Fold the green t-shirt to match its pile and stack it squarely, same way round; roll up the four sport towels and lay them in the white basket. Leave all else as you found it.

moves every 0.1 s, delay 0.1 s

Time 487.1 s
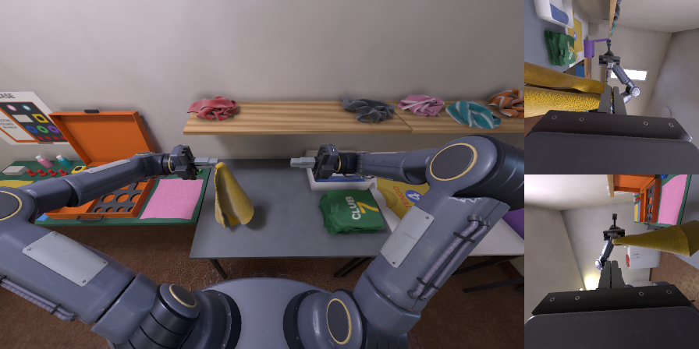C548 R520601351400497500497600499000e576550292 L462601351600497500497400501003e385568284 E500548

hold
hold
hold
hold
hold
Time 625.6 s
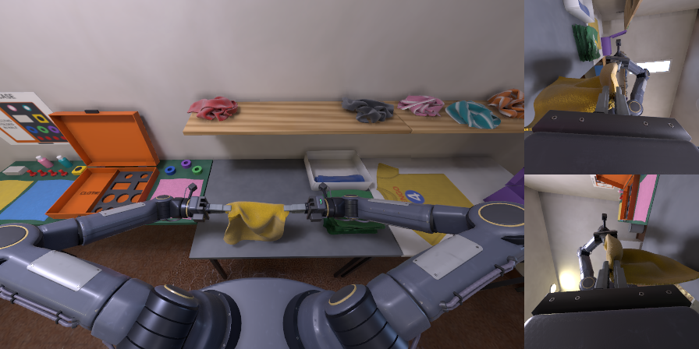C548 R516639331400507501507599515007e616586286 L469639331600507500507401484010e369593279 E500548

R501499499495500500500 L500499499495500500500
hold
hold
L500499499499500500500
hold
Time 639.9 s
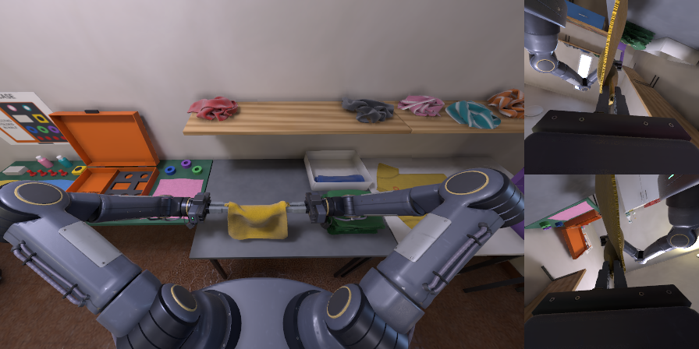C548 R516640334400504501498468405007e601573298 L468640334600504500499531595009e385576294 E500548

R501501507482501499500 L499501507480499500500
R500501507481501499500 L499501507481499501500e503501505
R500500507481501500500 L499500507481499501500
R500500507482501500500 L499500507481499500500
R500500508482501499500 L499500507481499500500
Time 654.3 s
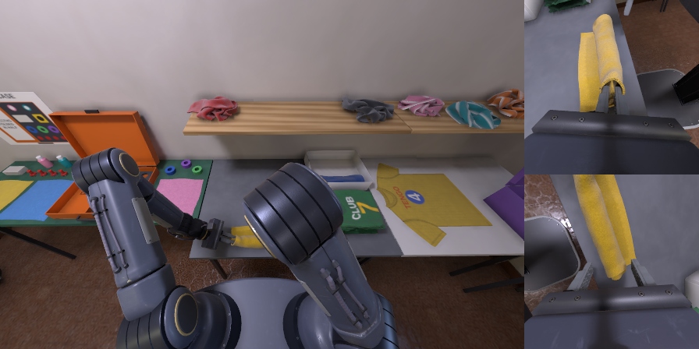C548 R510678318489589544511457590070e494554269 L468690323577564499483520404009e411575317 E500548

R496501498506491496500
hold
hold
hold
hold
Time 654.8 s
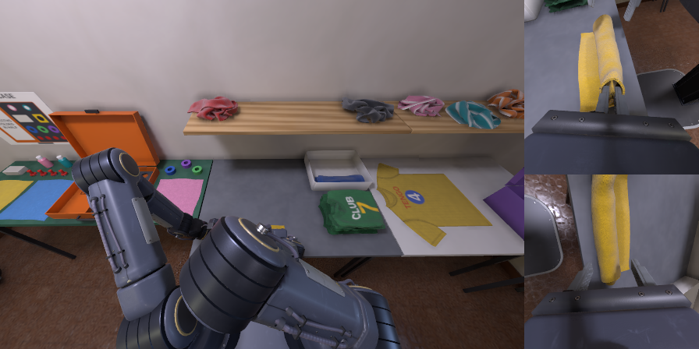C548 R508678318488586549498450587070e488558264 L468690323577564499483520404009e411575317 E500548

hold
R501500499
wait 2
R501491499498500500500
R501482499496500500500
R502478499496500501500
R501479499496500500500
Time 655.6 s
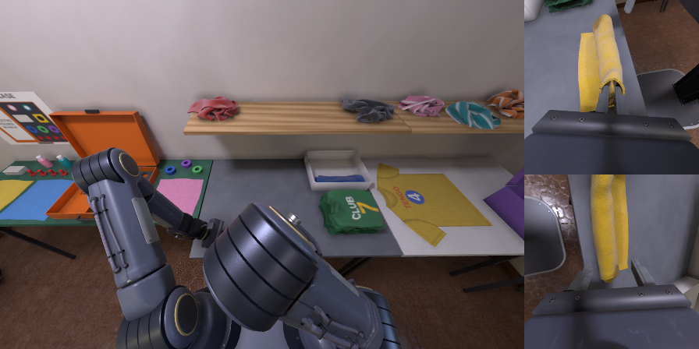C548 R508672318488588545498454589070e501548264 L468690323577564500483520404009e411575317 E500548

R501479500495501500500
R501480500496501500500
R501488500498500500500
hold
R500499499
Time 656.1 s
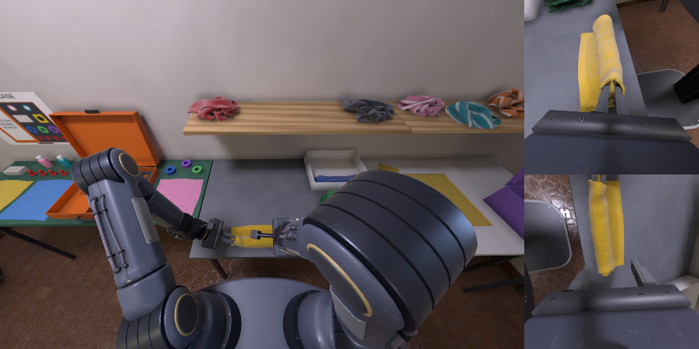C548 R508665318488591540499459591070e519539264 L468690323577564500483520404009e411575317 E500548

hold
hold
R501501499498500500500
R501501500495500500500
R501502502492500500500
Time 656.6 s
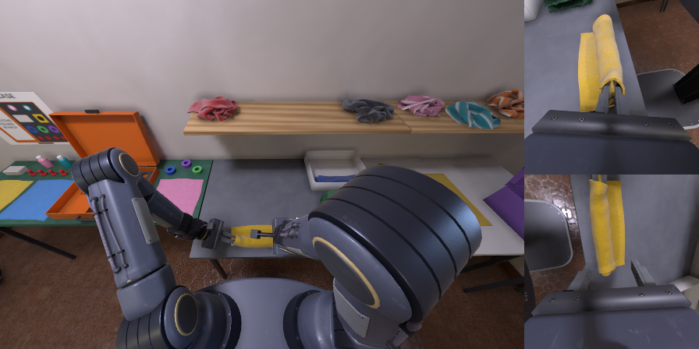C548 R508665318489592537498463593070e524538267 L468690323577564500483520404009e411575317 E500548

R500503503490500499500
R500505504489500499500
R501507504490500500500
R501512503489500500500
R500516503489500500500
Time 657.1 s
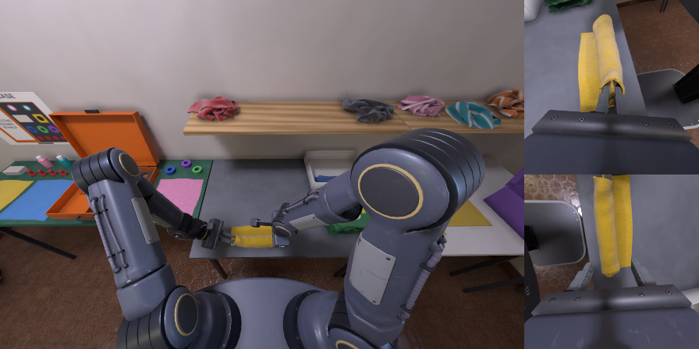C548 R508668320489597520498479598070e537540282 L468690323577564500483520404009e411575316 E500548

R500516503491500500500
R500513502494500500500
R500508500
hold
hold
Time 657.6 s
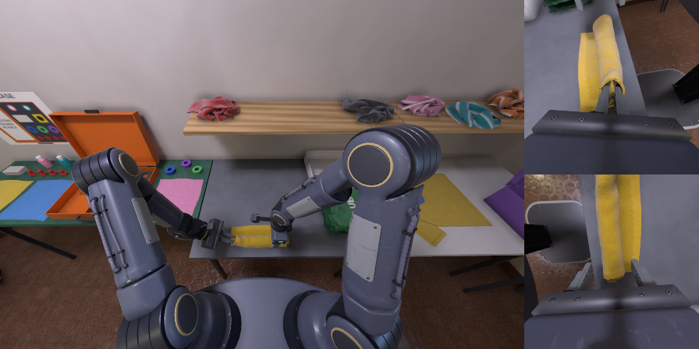C548 R508675321490599508498491600070e541546295 L468690323577564500483520404009e411575316 E500548

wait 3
R501499500
hold
R501499500
hold
hold
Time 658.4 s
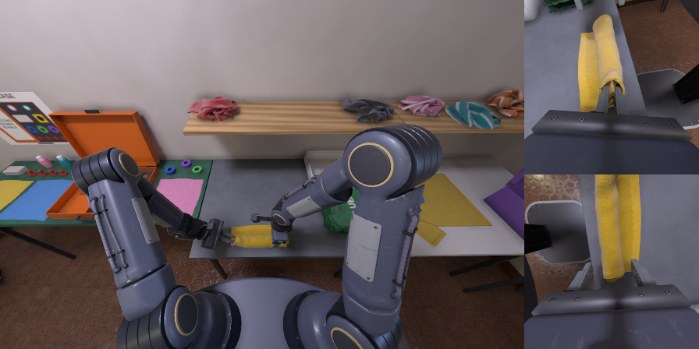C548 R508675322490599509498491600070e541546295 L468690323577564500483520404009e411575316 E500548

R501505500
R501512500
R500520501
R500524501
R500527501
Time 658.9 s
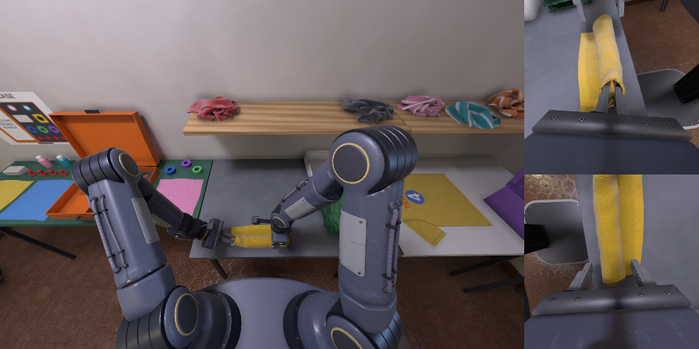C548 R508683322490599508498491600070e535551301 L468690323577564500483520404009e411575316 E500548

R500526501
R500521501
R501515501
R501507500
hold
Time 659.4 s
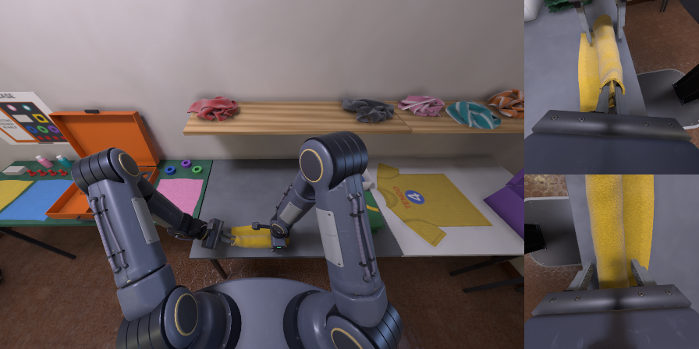C548 R508693323490599508498491600070e528557307 L468690323577564500483520404009e411575316 E500548

hold
R500499499500500500485
hold
hold
hold
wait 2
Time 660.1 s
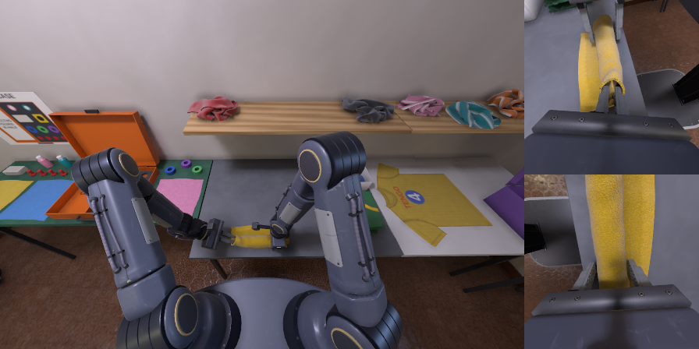C548 R508693323490599508498491600055e527558308 L468690323577564500483520404009e411575316 E500548

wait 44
R501500499500500500490
R501500499500500500490
R501499500500500500490
hold
R500500499500500501497
hold
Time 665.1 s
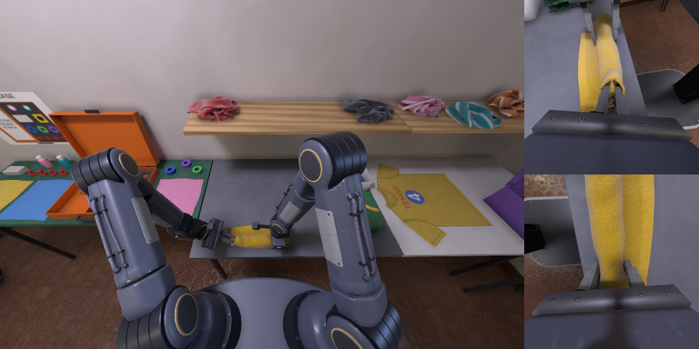C548 R508693323490599508498491600045e527558308 L468690323577564500483520404009e411575316 E500548

R501500499500500500497
R501499499500500500497
hold
hold
R500500499500500500509
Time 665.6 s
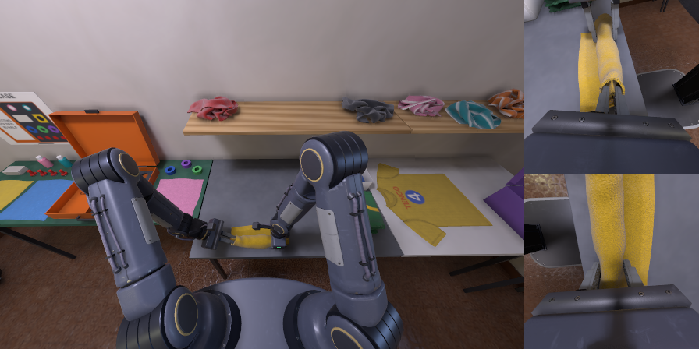C548 R508693323489599508498492600042e528558308 L468690323577564500483520404009e411575316 E500548

R500500499500500500490
hold
hold
hold
hold
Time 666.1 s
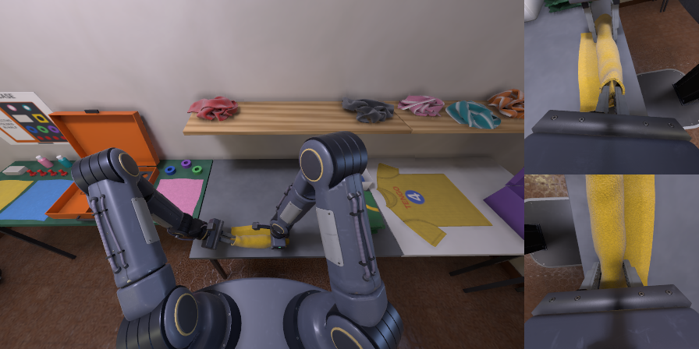C548 R508693323489599508498492600038e528558308 L468690323577564500483520404009e411575316 E500548

R501499500500500500497
hold
R501500499
hold
hold
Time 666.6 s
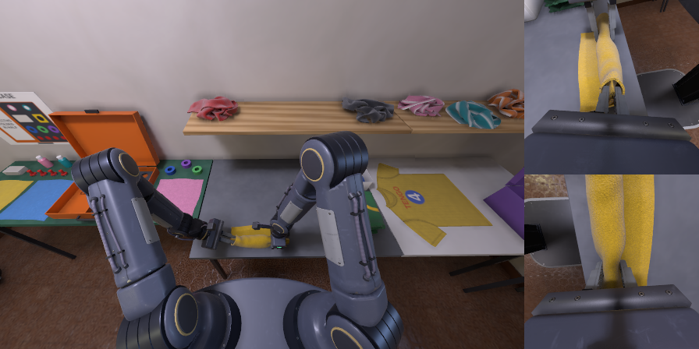C548 R508693323489599508498492600030e528558308 L468690323577564500483520404009e411575316 E500548

hold
hold
L501500499500500501510
L502501499499500501508
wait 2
L497499500
L493499499
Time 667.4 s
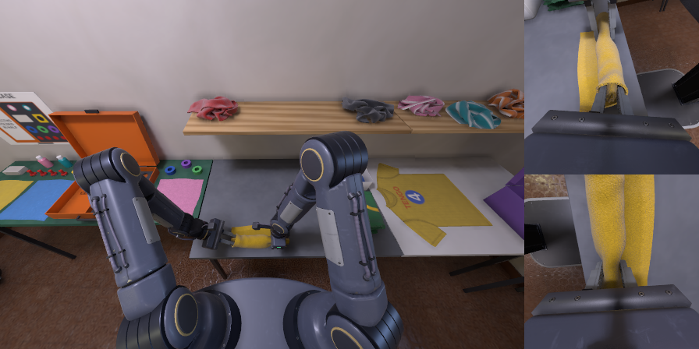C548 R508693323489599508498492600029e528558308 L468690323576564499483519403017e411575317 E500548

L489498499e502497499
L487497499e504496499
L486496500e504495499
L485495500501500501505e505494499
L484493499e507491498
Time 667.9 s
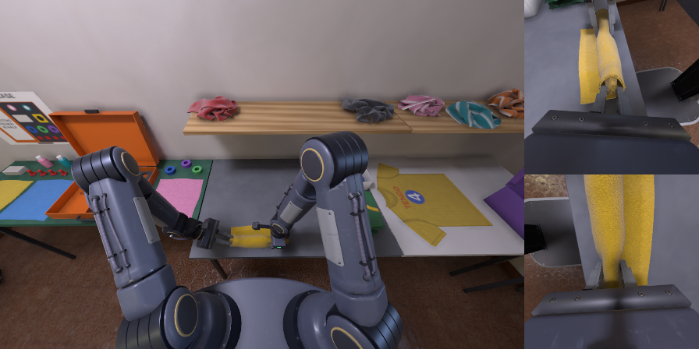C548 R508693323489599508498492600029e528558308 L462689323576564499483519403017e412573316 E500548

L486491499500500500516e509493499
L488490499e511492499
L491489499e511492499
L496492499e507495499
Le503499500
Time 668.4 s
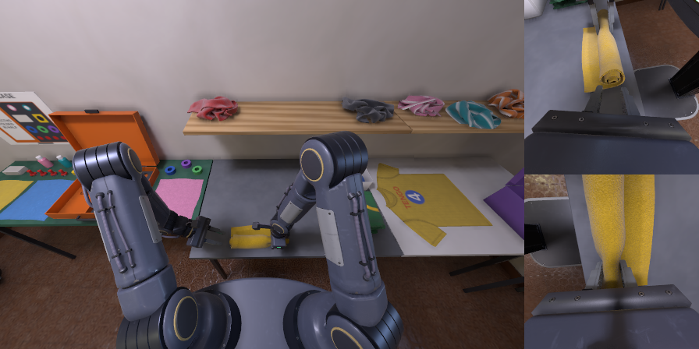C548 R508693323489599508498492600029e528558308 L455684323576565499483519403033e417569315 E500548

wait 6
L501500499
hold
hold
hold
L500498499507506500500
L499497500516513500504
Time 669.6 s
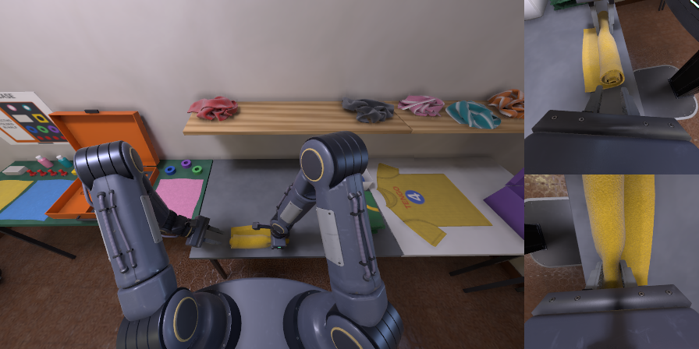C548 R508693323489599508498492600029e528558308 L455684323576565499482520404033e417568314 E500548

L499496500525520500500
L498496500532527500507
L498495499534529500500
L499495500535529500509
L500495500535529500500
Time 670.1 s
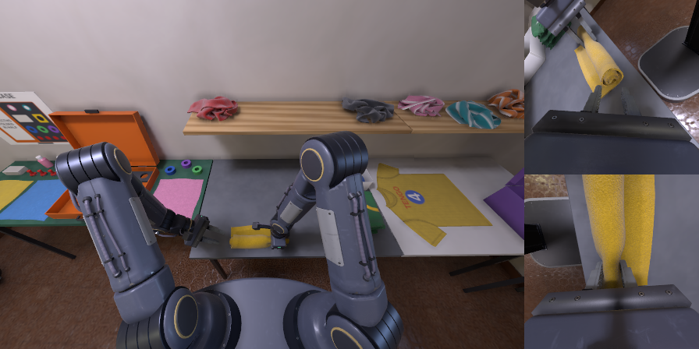C548 R508693323489599508498492600029e528558308 L454682323576565499450559437040e413567311 E500548

L500496500535530500503
L500496500535530500500
L500496500536530500500
L500496500536530500500
L501496500535530501505
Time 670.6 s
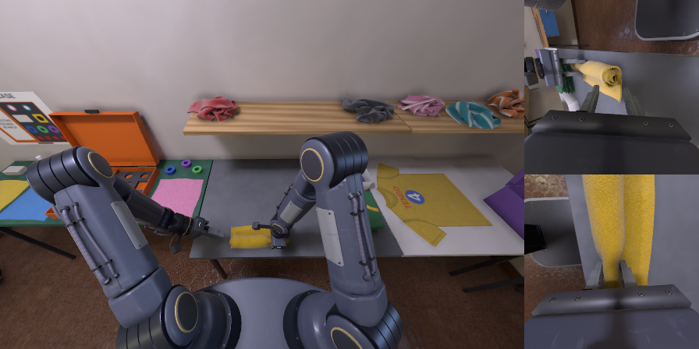C548 R508693323489599508498492600029e528558308 L453680324576565500438574527045e405566305 E500548

L502496500534530501500
L502497499534530501500
L502497500534529501500
L502497500535530501505
L502497500535530501500
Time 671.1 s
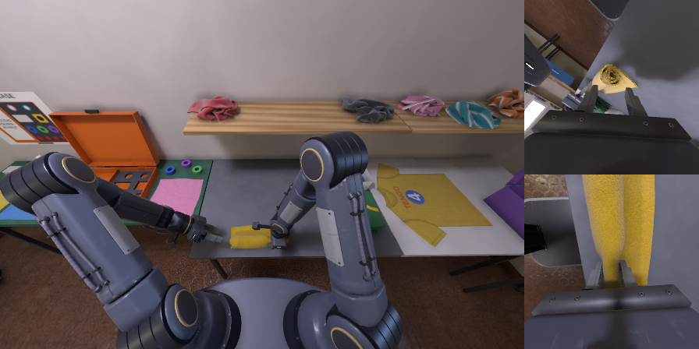C548 R508693323489599508498492600029e528558308 L454679324575566499472533590055e399566300 E500548

L503497500535530501500
L503497500534531501500
L503497499533532502504
L502497500532532502500
L503496499532532502503
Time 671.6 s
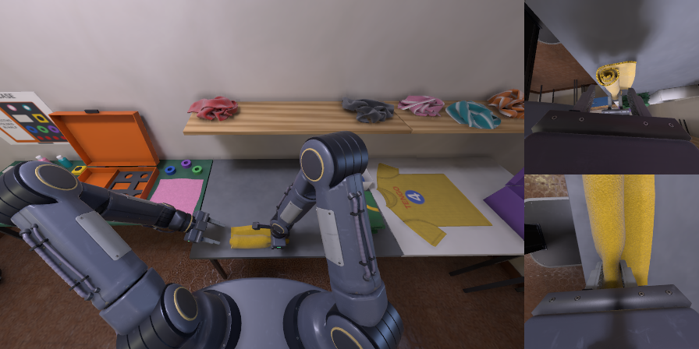C548 R508693323489599508498492600029e528558308 L455677324573568499529471591059e394567296 E500548

L504497500533532503500
L504497500532532503500
L505497500532532503500
L505497500532533502505
L506496500532533503500
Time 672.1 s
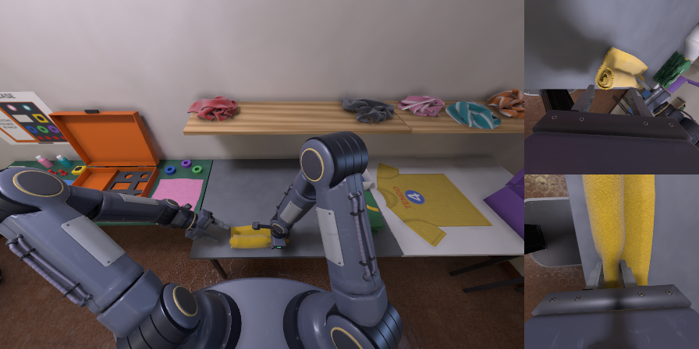C548 R508693323489599508498492600029e528558308 L457676325569573498570434528067e391568292 E500548

L506496499531532504500
L508497499528534506500
L509497498525537509503
L511497498524537511500
L513497498524537511500
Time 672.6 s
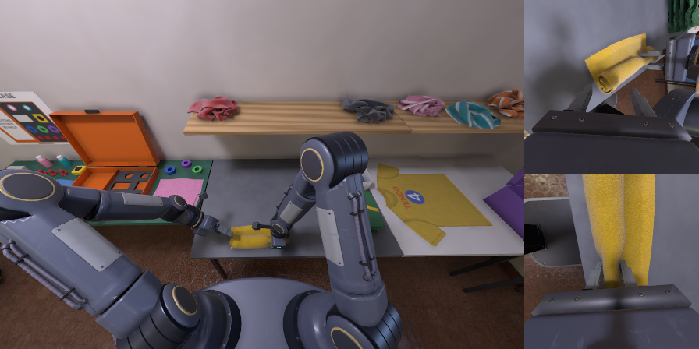C548 R508693323489599508498492600029e528558308 L460675325559581496567449446070e395564293 E500548

L516498498524536511500
L518499497523536512500e527486511
L520500496518530516500e539483514
L521502495515525520500e554479516
L521503494513520521500e562479514
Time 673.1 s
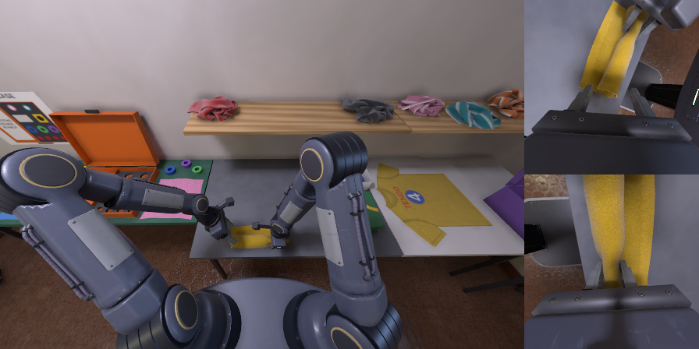C548 R508693323489599508498492600029e528558308 L469674324538593499527488405070e407558297 E500548

L521503494511516519500
L517502494508511515500
L509500497504505508500
hold
L500500499
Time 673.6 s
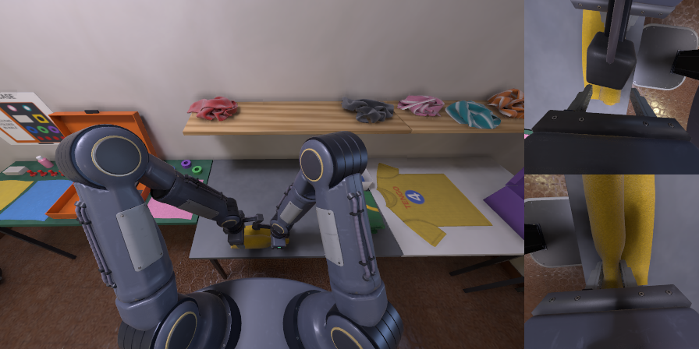C548 R508693323489599508498492600029e528558308 L477676321510599509502509400070e435550301 E500548

hold
hold
L501504500
L500511500
L500518501
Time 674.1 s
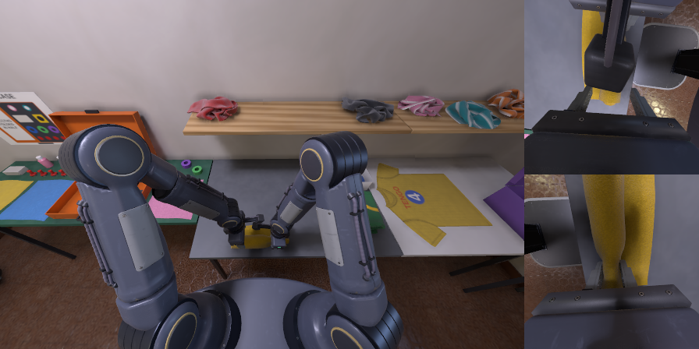C548 R508693323489599508498492600029e528558308 L477677321511599509502509400070e436550302 E500548

L501522501
L501524501
L500524501
L500519501
L500514500
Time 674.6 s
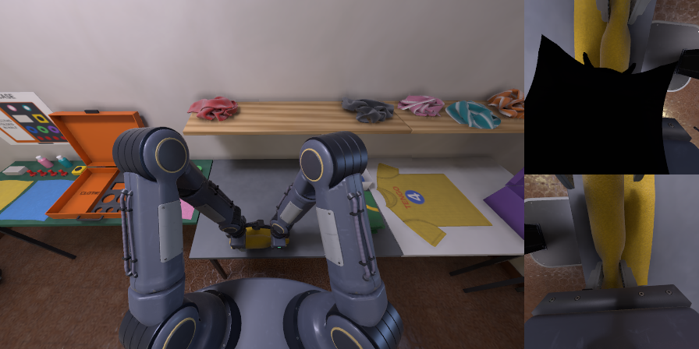C548 R508693323489599508498492600029e528558308 L477689322511599509502509400070e450556309 E500548

L500507500
hold
hold
L500499499500500500485
hold
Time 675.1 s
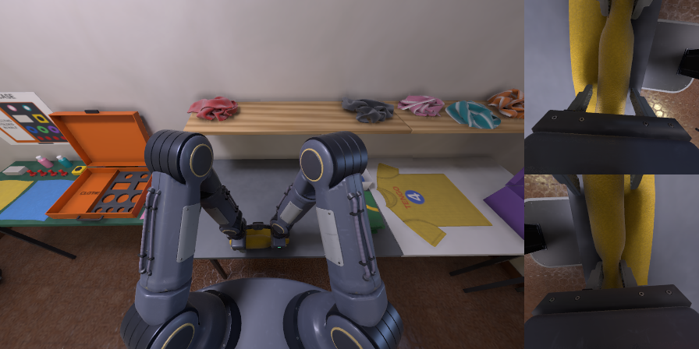C548 R508693323489599508498492600029e528558308 L477693323510599509502509400070e459558310 E500548

hold
hold
L500500498500500500487
hold
hold
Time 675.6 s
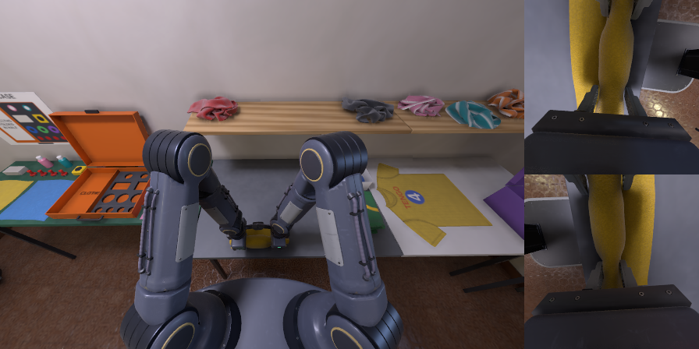C548 R508693323489599508498492600029e528558308 L477693323511599509502509400042e459558310 E500548

hold
L500500499500500500490
hold
L500499500500500500497
hold
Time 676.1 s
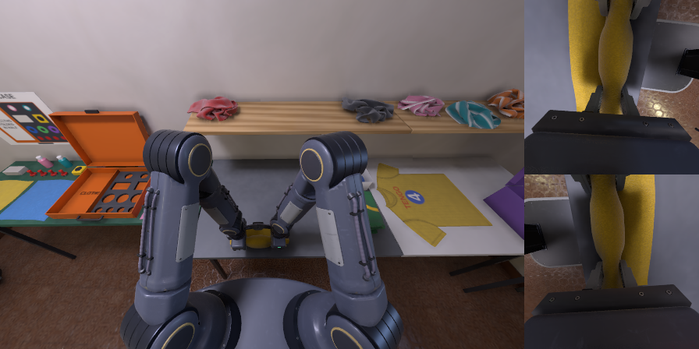C548 R508693323489599508498492600029e528558308 L477693322511599509502508400029e457558310 E500548

hold
L500500499
hold
hold
R500500503498500500500 L500502501497500501500
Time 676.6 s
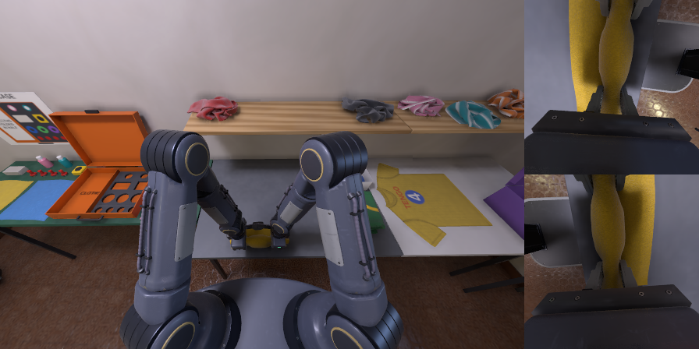C548 R508693323489599508498492600029e528558308 L477693323511599509502508400029e457558311 E500548

R499500507494500499500 L500501506494500501500e433521523
R498499512491500499500 L498498514491500500500
R499499515488500500500 L498498516489500499500
R500499516487500500500 L499499515487500499500
R500499516487500499500 L500499515486500500500
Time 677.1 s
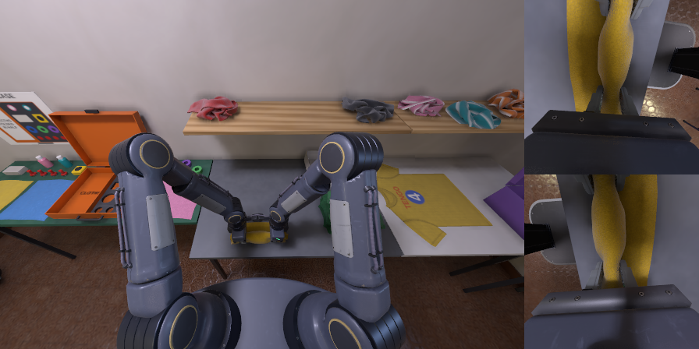C548 R508692329490599492498507600029e545565317 L477692328510599493502493400029e427571320 E500548

R500498515487500499500 L499498515486500500500
R500498515487500500500 L499499514487500499500
R500499515487500500500 L500499514487500499500
R499499514486500500500 L500499515487500500500
R499498514486500500500 L499499514487500500500
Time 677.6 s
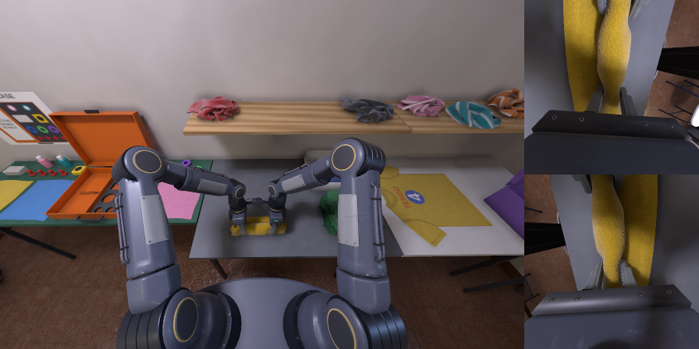C548 R507692337490595470498530595029e551574324 L476692336511595470502470405029e421582325 E500548

R500498515487500499500 L499498514487500500500
R500498514487500499500 L499498515487500500500
R500498514487501500500 L500498515487500500500
R500498515487500500500 L500498515487500500500
R500498514487500499500 L500498513487500500500
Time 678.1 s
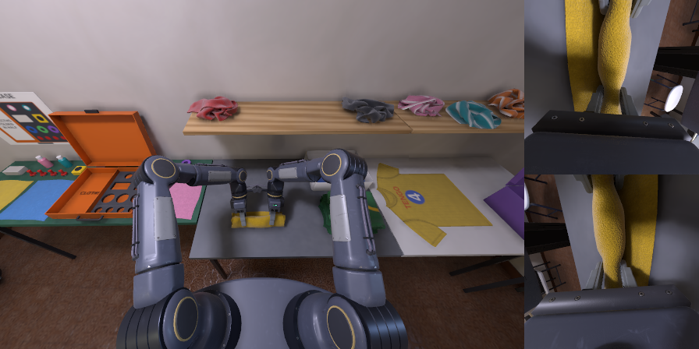C548 R507691346490583445499555583029e549592332 L476691345511583445502445417029e426598332 E500548

R499499511489500499500 L500498511489500500500
R500499507493500500500 L499499508493500500500
R500499503496500500500
R500499500 L500499500499500500500
L500499499
